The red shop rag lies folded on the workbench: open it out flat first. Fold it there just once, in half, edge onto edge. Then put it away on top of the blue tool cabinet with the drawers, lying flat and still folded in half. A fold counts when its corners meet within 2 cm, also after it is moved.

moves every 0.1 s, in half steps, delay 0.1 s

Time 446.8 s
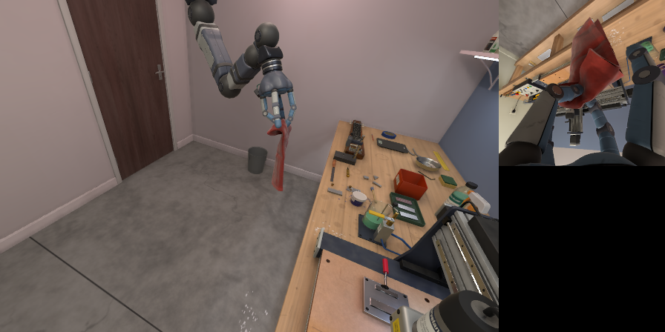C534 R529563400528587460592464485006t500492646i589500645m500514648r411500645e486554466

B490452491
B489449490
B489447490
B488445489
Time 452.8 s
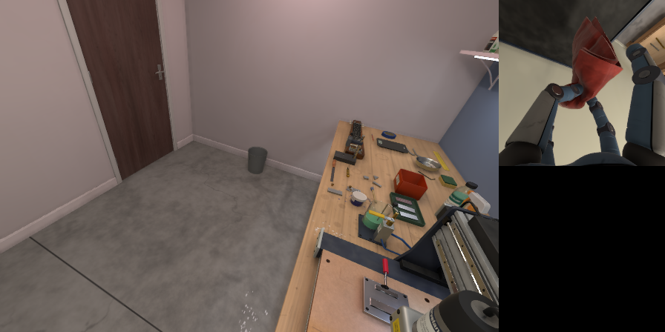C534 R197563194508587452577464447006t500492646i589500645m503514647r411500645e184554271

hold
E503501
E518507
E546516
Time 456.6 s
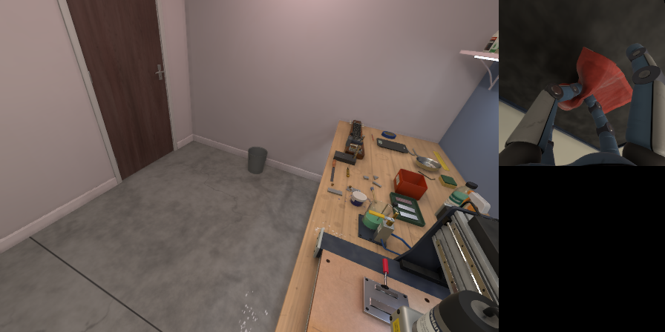C534 R138615217501600500591500458006t500490647i589500645m501512647r411500645e157562280

R450546520499494503500
R461536515500496500500
R477518507
hold
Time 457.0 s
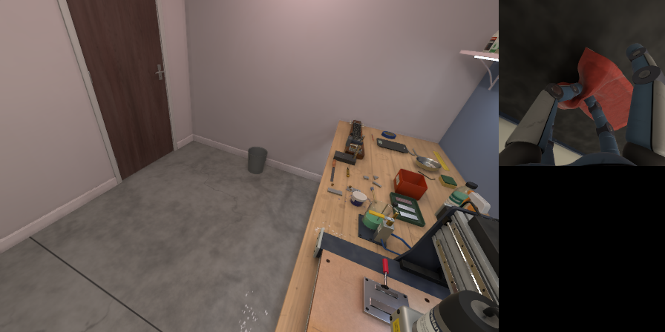C534 R127626221500600500593500463006t500490647i589500645m501512647r411500645e152562283

hold
hold
hold
hold
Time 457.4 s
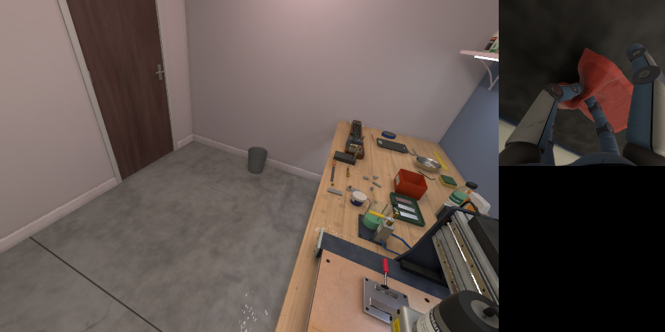C534 R126626222500600500593500463006t500490647i589500645m501512647r411500645e152563283

R500496500
R500492500t500505496i504500498m499489493r496500499
R500492500t500480501i515500493m499515500r489500494
Rt500464501i523500486m499540501r482500490
Rt500461500i516500489m499543501r483500489
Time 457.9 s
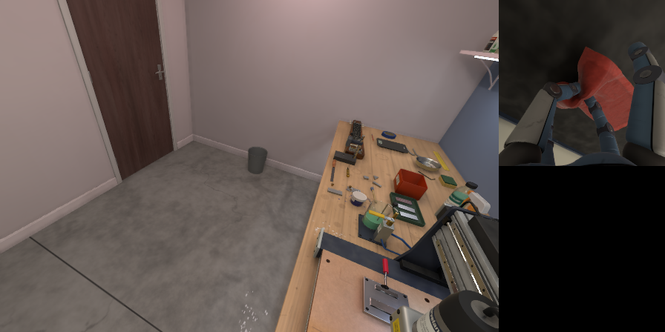C534 R126625222500600500593500463012t500486647i595500643m501514646r406500643e152563283

R500498500t500470498m500533499r487500491
R500486500i504500496r492500493
R503470501i504500496
R509466507500504500500t500498500m500502500
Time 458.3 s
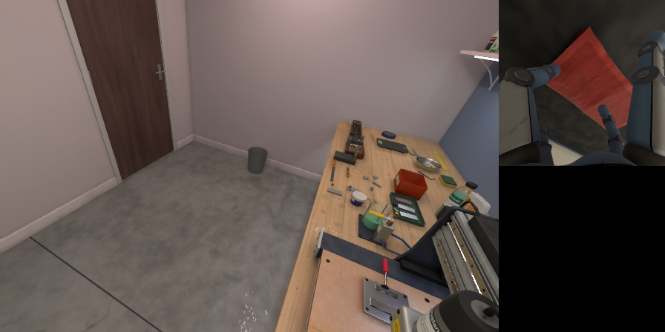C534 R126623222500600500593500463096t500444646i607500635m500556647r387500631e152563283

R519470520500514500500r496500496
R538484541500528500500r496500496
R557494557498540501500
R569500571490548502500
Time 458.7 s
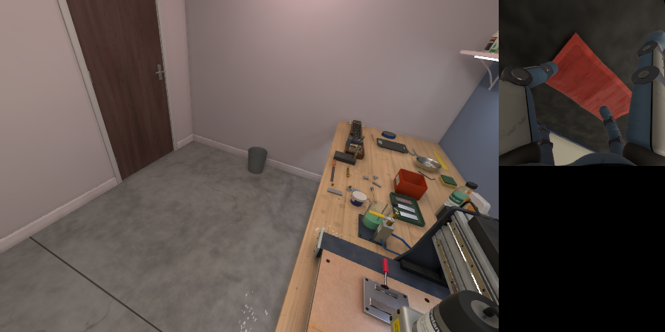C534 R130617226500600500588500452100t500442646i607500635m500558647r389500632e155567288

R573500576481552501500
R576502582480552499500
R575500580483552496500r496500496
R574500578488552492500
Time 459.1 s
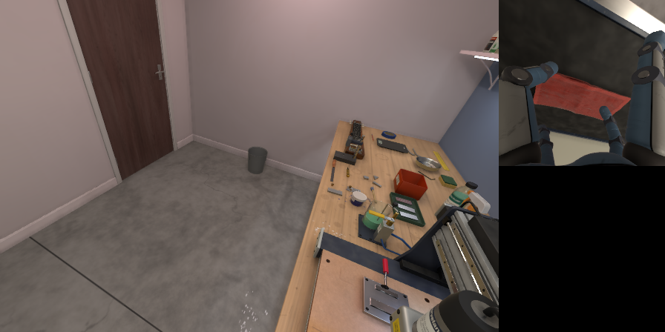C534 R146617243496599489564493423100t500442646i607500635m500558647r390500633e166579310

R570500573492550490500
R559500561494542490500
R544500545496530491500r496500496
R524500523500516494500
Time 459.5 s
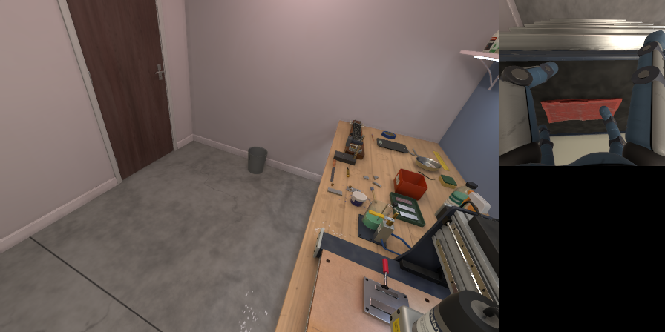C534 R161617259497598482531484406100t500442646i607500635m500558647r390500633e173583330

hold
Rr494500494
R500500500500500500500
Rr496500496
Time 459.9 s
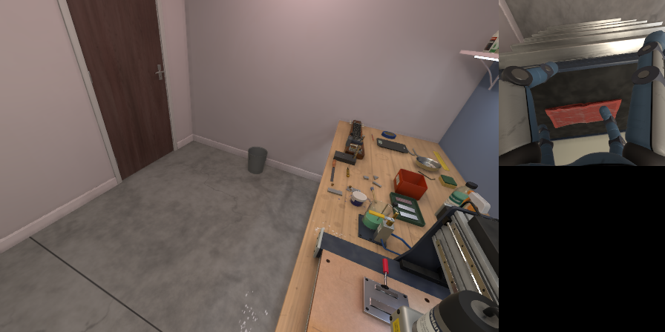C534 R164616262498598482524483404100t500442646i607500635m500558647r390500633e173583333

Rr496500496
hold
Rr496500496
hold
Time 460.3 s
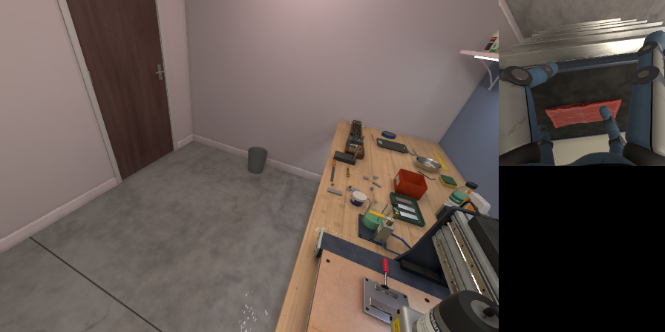C534 R165616262498598482524483404100t500442646i607500635m500558647r390500633e173583333

hold
hold
Rr496500496
hold
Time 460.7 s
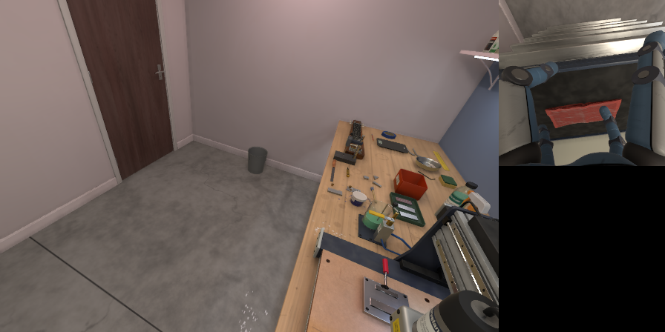C534 R165616262498598482524483404100t500442646i607500635m500558647r390500633e173583333

hold
hold
Rr496500496
hold
hold
hold
Rr496500496
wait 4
Rr496500496
hold
hold
hold
Rr496500497
hold
hold
Rr496500496
hold
Rr496500497
Rr498500498
Rr497500497
done
